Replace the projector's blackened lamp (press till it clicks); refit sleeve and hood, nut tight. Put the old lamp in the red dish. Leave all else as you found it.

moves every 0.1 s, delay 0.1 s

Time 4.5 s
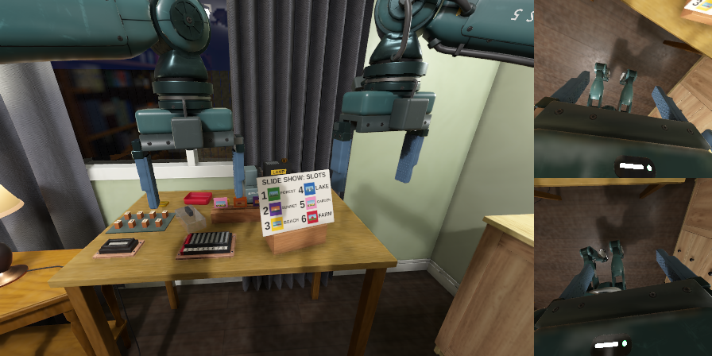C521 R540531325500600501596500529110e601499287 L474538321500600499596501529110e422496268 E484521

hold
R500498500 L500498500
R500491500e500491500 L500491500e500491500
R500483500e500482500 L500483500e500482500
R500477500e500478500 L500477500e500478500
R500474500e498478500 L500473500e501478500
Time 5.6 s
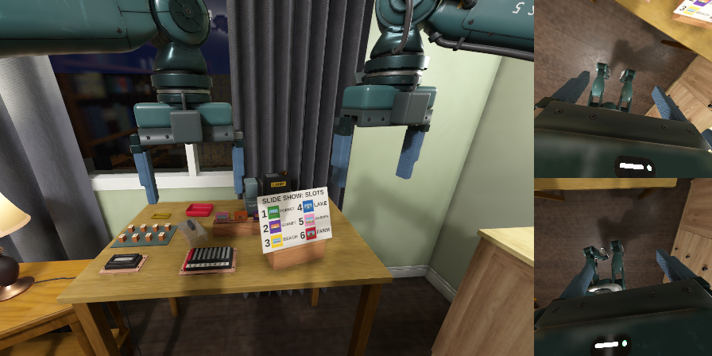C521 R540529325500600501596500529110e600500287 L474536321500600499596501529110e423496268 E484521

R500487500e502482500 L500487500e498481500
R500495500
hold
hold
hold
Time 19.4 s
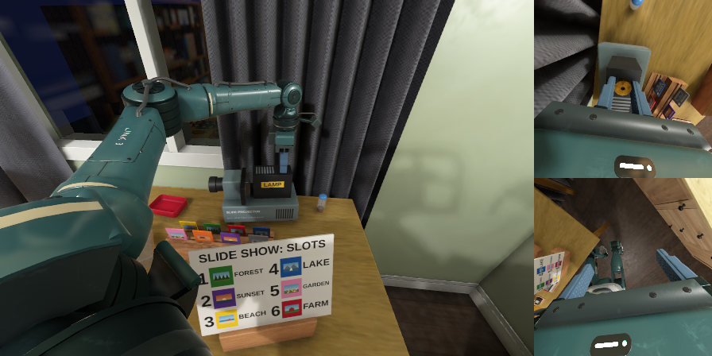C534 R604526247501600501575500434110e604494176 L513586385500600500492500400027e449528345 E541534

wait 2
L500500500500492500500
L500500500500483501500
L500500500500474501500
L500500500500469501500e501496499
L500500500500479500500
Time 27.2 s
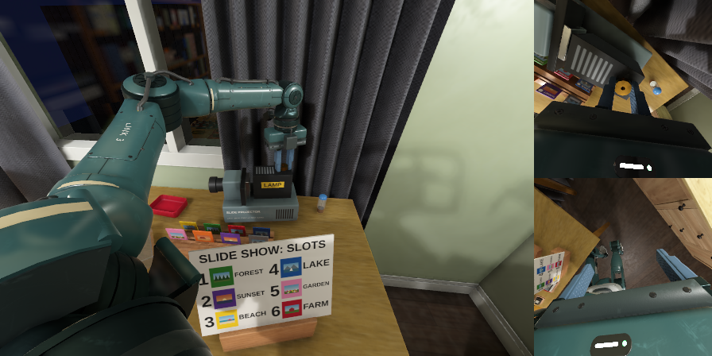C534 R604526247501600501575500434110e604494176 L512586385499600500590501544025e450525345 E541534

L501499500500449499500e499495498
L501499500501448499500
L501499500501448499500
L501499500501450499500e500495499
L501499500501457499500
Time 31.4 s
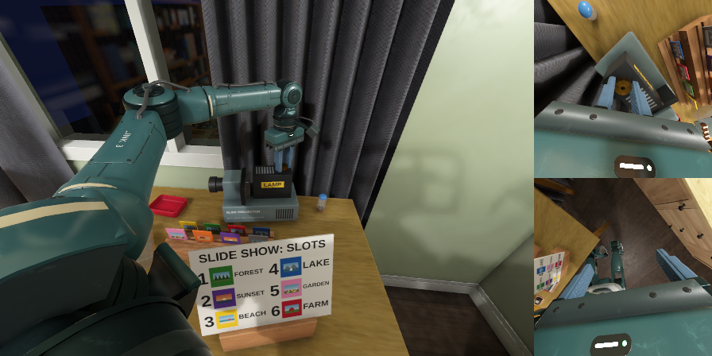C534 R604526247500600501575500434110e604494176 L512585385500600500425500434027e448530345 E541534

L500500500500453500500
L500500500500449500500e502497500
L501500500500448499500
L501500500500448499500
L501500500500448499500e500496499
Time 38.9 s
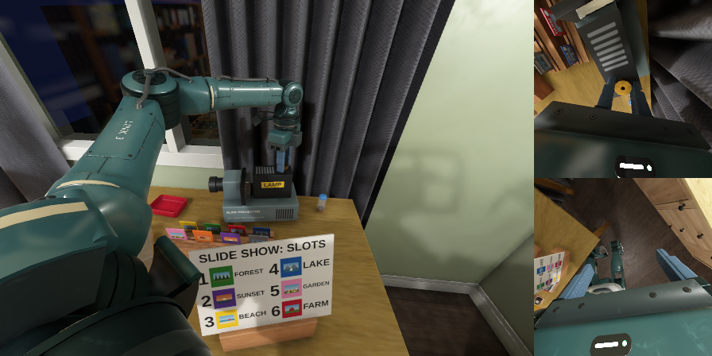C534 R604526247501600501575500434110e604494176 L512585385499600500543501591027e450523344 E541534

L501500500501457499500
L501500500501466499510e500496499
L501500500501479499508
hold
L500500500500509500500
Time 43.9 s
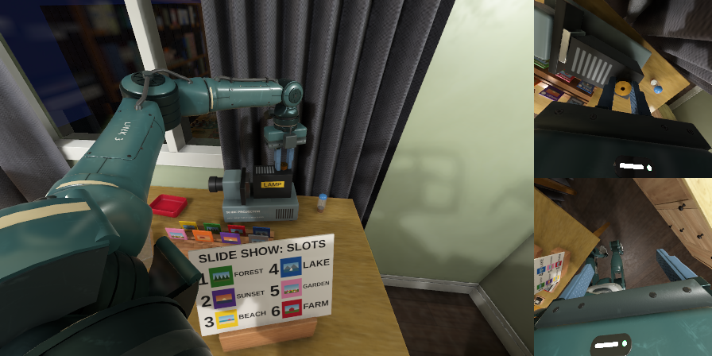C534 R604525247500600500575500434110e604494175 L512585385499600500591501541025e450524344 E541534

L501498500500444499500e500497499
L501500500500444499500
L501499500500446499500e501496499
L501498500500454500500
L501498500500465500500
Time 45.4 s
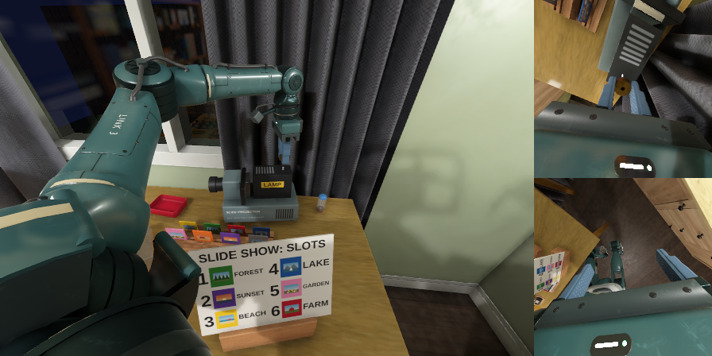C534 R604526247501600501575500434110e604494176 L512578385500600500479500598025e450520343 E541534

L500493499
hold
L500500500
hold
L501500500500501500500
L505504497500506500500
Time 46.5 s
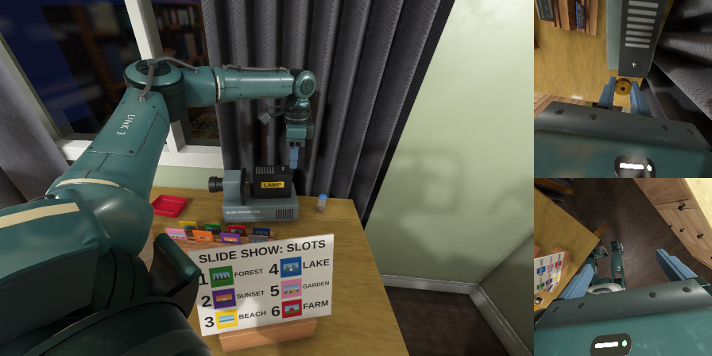C534 R604526247501600501575500434110e604494176 L519579381500600500510500599025e453520344 E541534

L526517482500535500500
L526518483500536500500
L527518483500536500500
L526518483500535500500e521507501
L526519482500535500500e521507500
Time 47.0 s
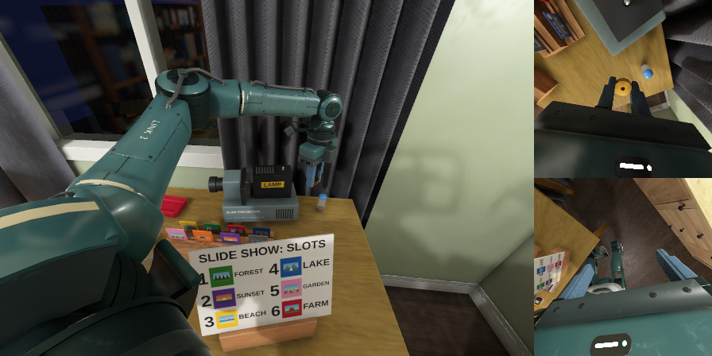C534 R604526247501600501575500434110e604494176 L535590370500600500574501567025e463524345 E541534

L526523483500535500500e522511500
L523532485500531500500e521515500
L519542488501526500500e519519500
L512547492500516499500e515523501
L505546497500507499500e511522501
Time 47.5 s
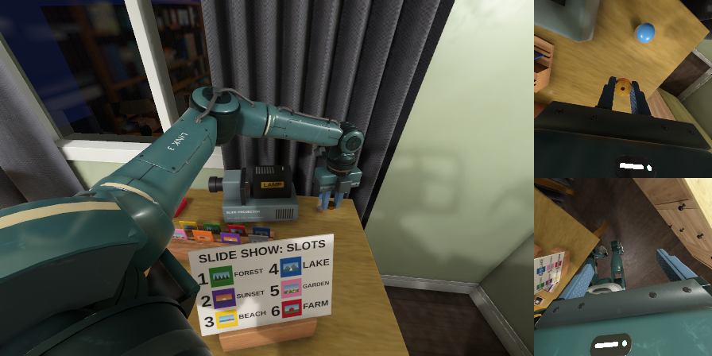C534 R604526247501600501575500434110e604494176 L547607362499600500599501516025e475531345 E541534

L501536500e506519501
L500524500e503512500
L500511500500500500500
L500503500
hold
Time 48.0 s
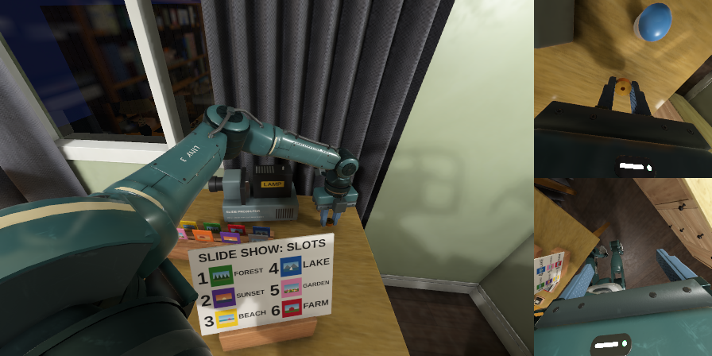C534 R604525247500600501575500434110e604494176 L547621362500600500599500513025e479539345 E541534

hold
L500507500
L500514500
L500515500
L500511500500500500521
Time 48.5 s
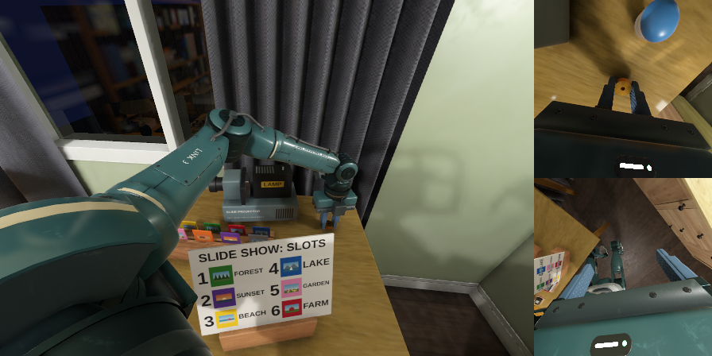C534 R604525247501600501575500434110e604494176 L547625362500600500599500513025e480540345 E541534

L500506500
L500502500
hold
hold
hold
L500490500
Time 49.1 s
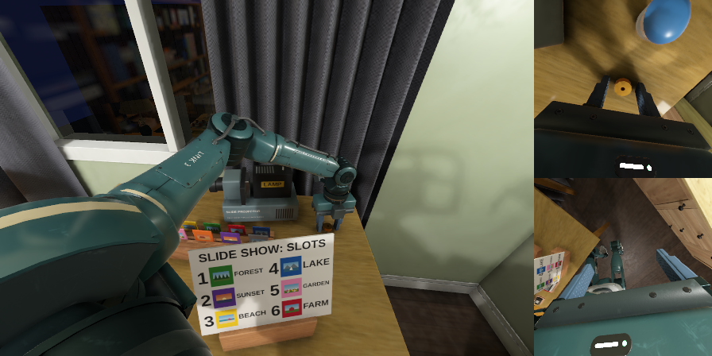C534 R604525247501600501575500434110e604494176 L547627362500600500599500513046e480542345 E541534

L500478500
L500465500
L499457500e492477500
L500450500e494474499
L500448499e493473497
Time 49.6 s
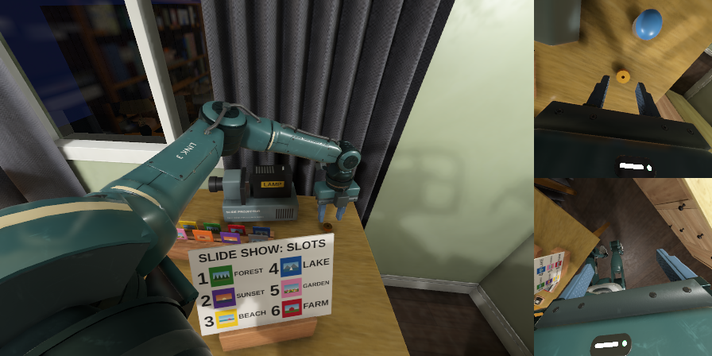C534 R604525247501600501576500434110e604494176 L547614362500600500599500513046e477535345 E541534

L498449500500502500500
L494452503500506500500
L487459507500515500500
L479468512500524501533
L473481515500530501500
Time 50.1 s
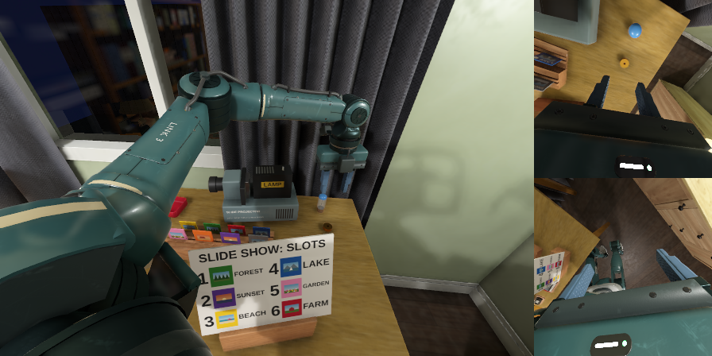C534 R604525247500600501575500434110e604494176 L545588363500600500600500502046e472524344 E541534

L470491516500533500500e475498502
L469496517500535500500
L469496517500536500500
L469497517500536501500
L469497518501536501500
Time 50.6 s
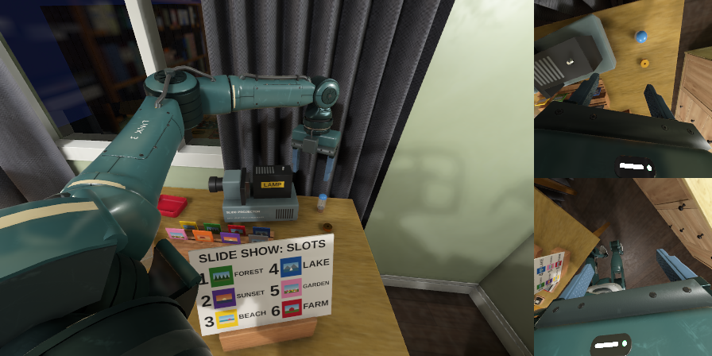C534 R604526247500600501575500434110e604494176 L529581372500600500583499444079e458524345 E541534

L469496518501536500500e478502499
L469496517500535500500
L470496516500534501500
L472497515500532501500
L479498512500525500500
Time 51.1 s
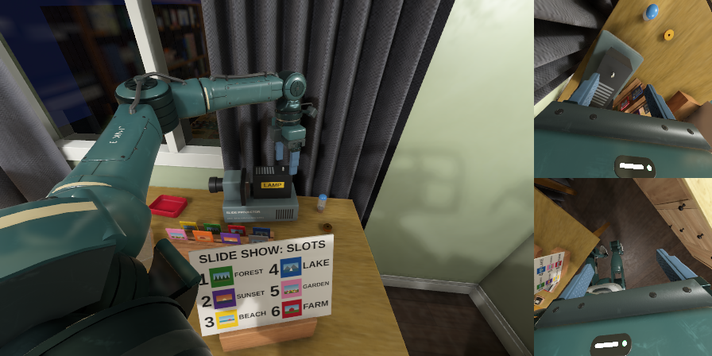C534 R604526247501600501575500434110e604494176 L512580381500600500531500405079e446527344 E541534

L486499508500516500500
L493499504501508500500
hold
hold
hold
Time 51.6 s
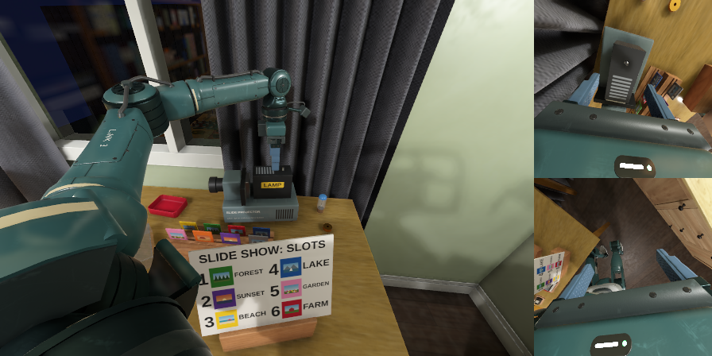C534 R604526247500600501575500434110e604494176 L505579385500600500505500400079e442528344 E541534

L498508500
L495518500500501501500
L496526500e497506500
L499530500e499507501
L500527500e499508501
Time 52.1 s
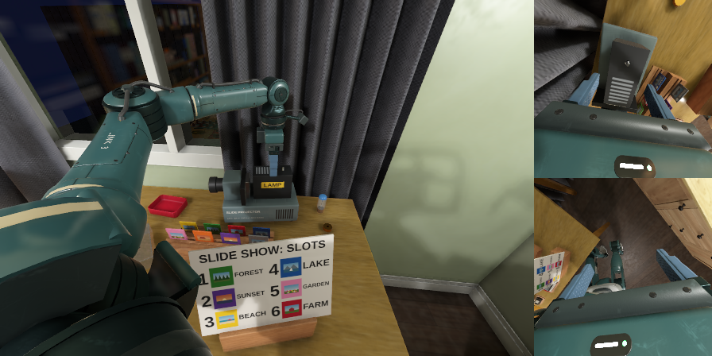C534 R604526247501600501575500434110e604494176 L504585385499600500504500400079e441530344 E541534

L500521500e500506501
L500512500
hold
hold
hold
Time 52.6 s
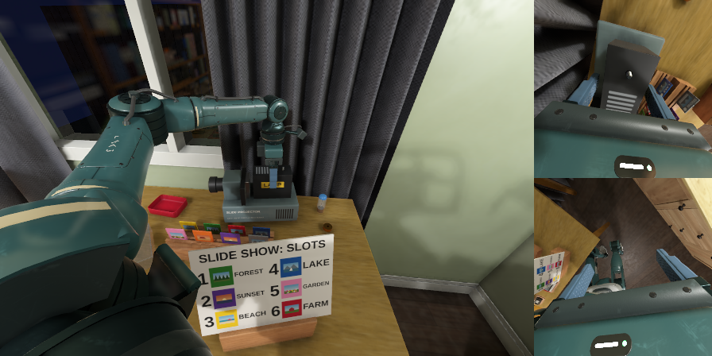C534 R604526247501600501575500434110e604494176 L504595385499600500504500400079e441533344 E541534

L500500500500500499474
hold
hold
hold
hold
hold
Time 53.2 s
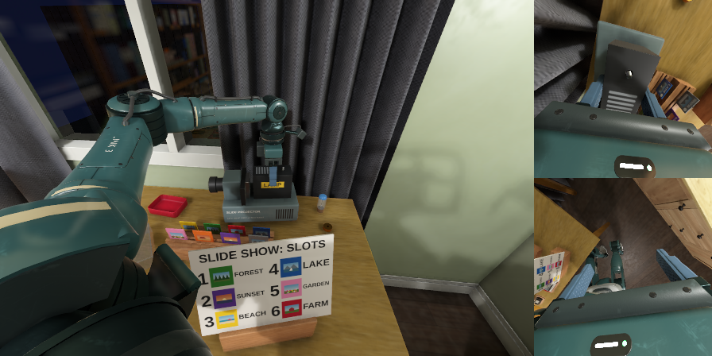C534 R604526247501600501575500434110e604494176 L504595385500600500504500400058e440533344 E541534

L500500500500500501495
hold
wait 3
L500490500
L500478500
L500468500
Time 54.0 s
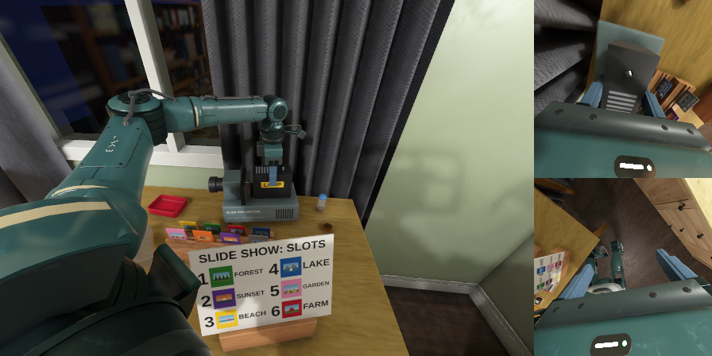C534 R604526247500600501575500434110e604494176 L504593385499600500504500400058e441532344 E541534

L500463500
L500461500
L500461500e504485498
L500462499499500499500e504483497
L501464498e506486498
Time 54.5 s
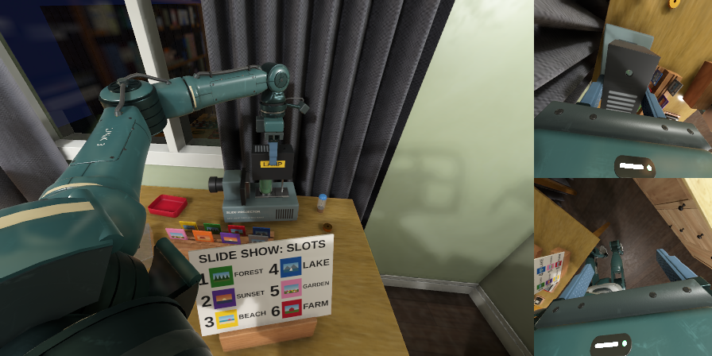C534 R604526247501600501575500434110e604494176 L504576385499600501504501400058e442526343 E541534

L506470494500500500500e508489499
L512477489
L517489482
L522501477
L528510471
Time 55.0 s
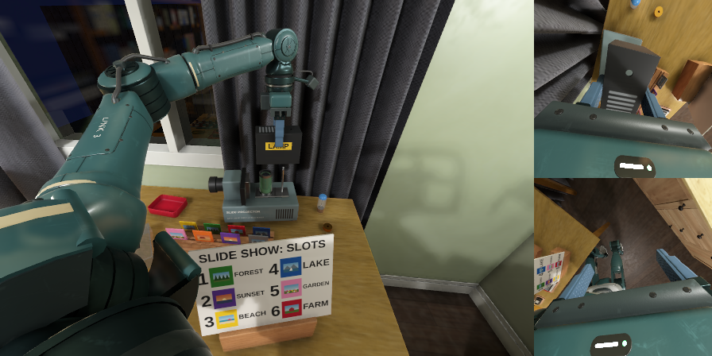C534 R604526247501600501575500434110e604494176 L508560382500600500504500400058e445521342 E541534

L534513466e514498502
L536515463500499500500e519497502
L536516462e521496501
L537516462
L537514462
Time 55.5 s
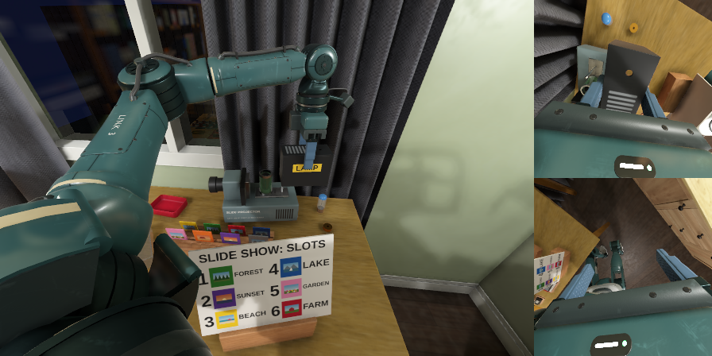C534 R604526247501600501575500434110e604494176 L526568362500600500505500400058e453520343 E541534

L536515463
L534517465
L529523470e528504499
L525530475500499500500e525504498
L517538483
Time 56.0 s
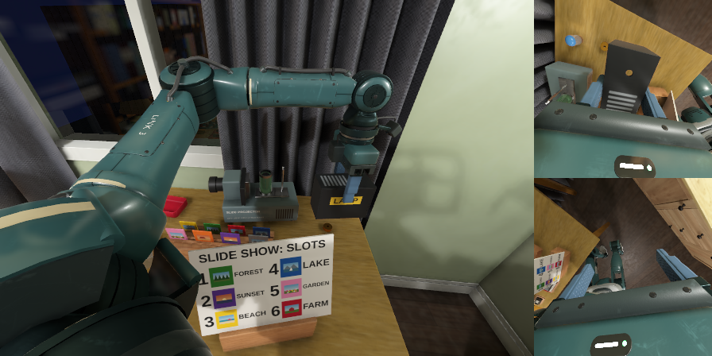C534 R604526247501600501575500434110e604494176 L545577343500600500505500400058e469520344 E541534

L510543490
L504547496
L501546499
L500536501e503514502
L500524501
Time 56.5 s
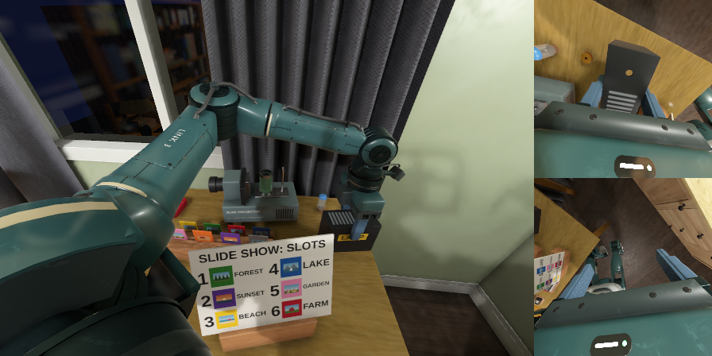C534 R604526247501600501575500434110e604494176 L550601338499600500506500400058e476530345 E541534

L500511500
L499504500
hold
L500499500
hold
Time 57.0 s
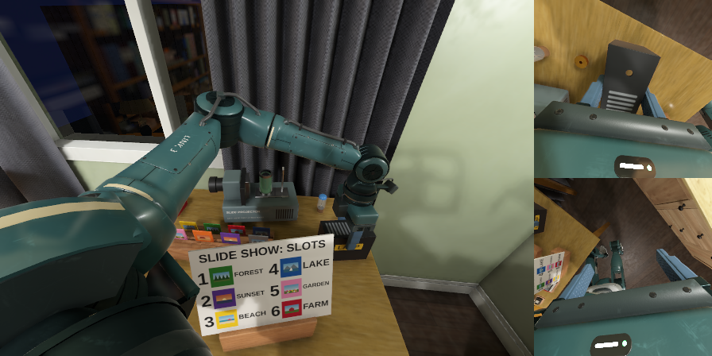C534 R604526247501600501575500434110e604494176 L550608338500600500506500400058e477532345 E541534

hold
hold
L500499500
hold
L500499500
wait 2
L500508500
L500515500
L500516500
L500512500500500500522
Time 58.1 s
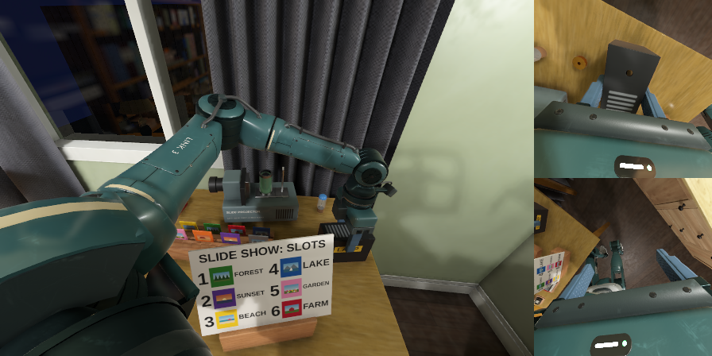C534 R604526247501600501575500434110e604494176 L550611338500600500506500400058e478534345 E541534

L500507500
hold
hold
hold
hold
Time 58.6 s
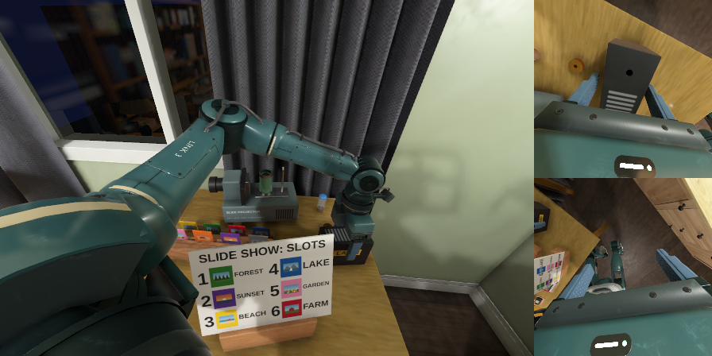C534 R604526247501600501575500434110e604494176 L550614338500600500506500400080e478536345 E541534

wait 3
L499501500
hold
L500500500
hold
L500498500
L500490500
L500481500
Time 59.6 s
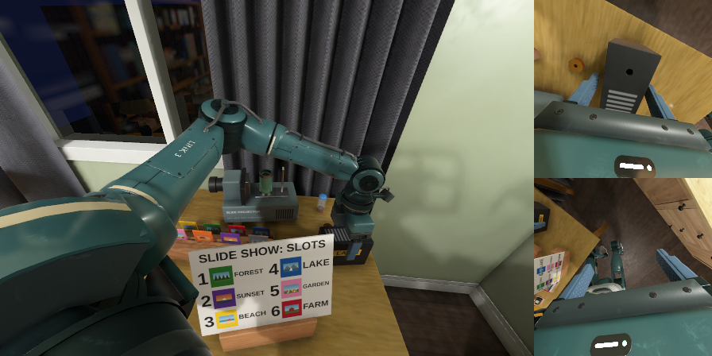C534 R604526247500600501575500434110e604494176 L550613338500600500506500400080e478536345 E541534

L500472500e495484499
L499466501e493483499
L494466505e490484499
L489470509499500500482e485487500
L483477515e481490501
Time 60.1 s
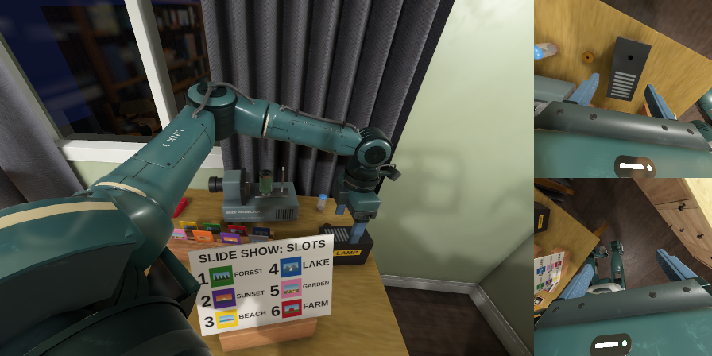C534 R604526247500600501575500434110e604494176 L548597339500600500506500400080e475528345 E541534

L477483521500500500500
L471486527
L466485532
L463485534500501500500
L462485535e467499498
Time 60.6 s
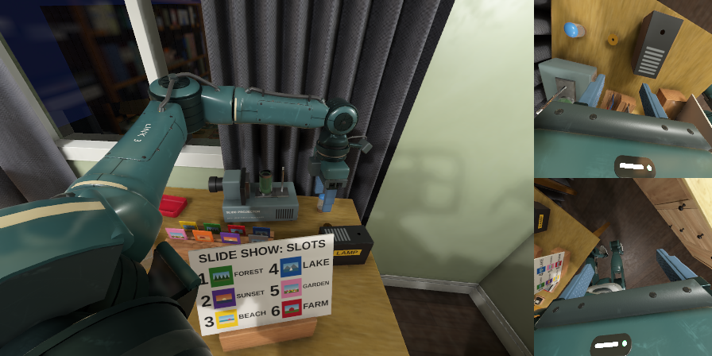C534 R604526247500600501575500434110e604494176 L533588353500600500506500400062e460526346 E541534

L463485535e470499497
L463485535e473499496
L463485535
L463486534
L466487531
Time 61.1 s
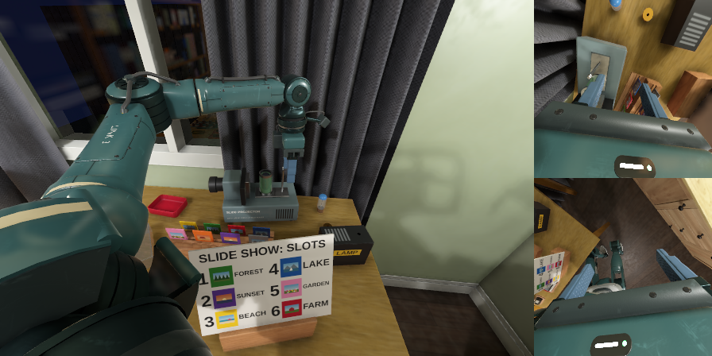C534 R604526247500600501575500434110e604494176 L513580372500600500505500400062e444526344 E541534

L471489527500501501500
L476497522
L481505517
L489513510e495502499
L496515505
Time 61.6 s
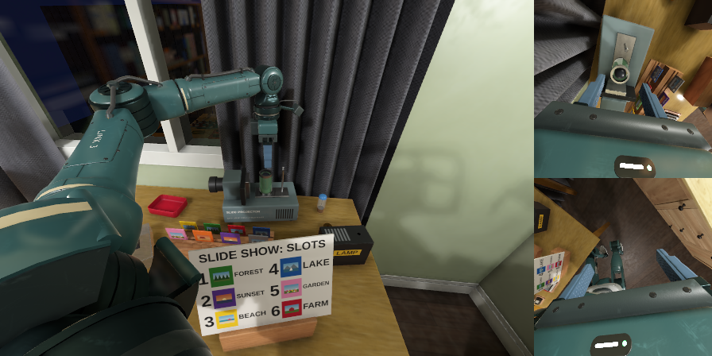C534 R604526247501600501575500434110e604494176 L500578384500600499504499400062e437528342 E541534

L499510502
hold
hold
hold
L500509500
L500519500
